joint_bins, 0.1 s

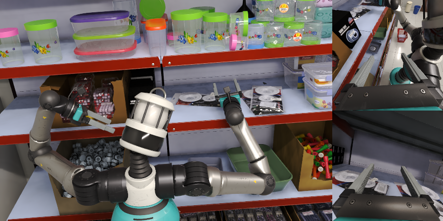R joints 25 62 18 124 -142 48 21, 474 -369 1229, 97 -2 23, -6 -98 17, 80. L joints 91 50 -7 121 -46 101 28, 195 113 1210, 18 -78 -59, -96 -28 8, 80. Torso joints 131. Camera -871 -99 1768, 90 0 -43, -3 -100 -7

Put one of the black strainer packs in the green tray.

140 133 115 123 121 140 139 255 129 128 128 128 128 128 128 255 128
